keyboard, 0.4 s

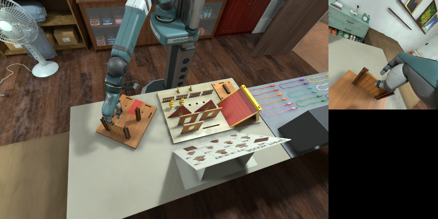R -175 609 329, 6 99 -10, -41 -7 -91, 11, tips 15 28 125, 15 65 126, 6 43 73. Base. Camera 1588, 7 84 54, 100 -8 0

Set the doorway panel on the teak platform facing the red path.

> d89 f1 w20 i2 q9 j2 x1
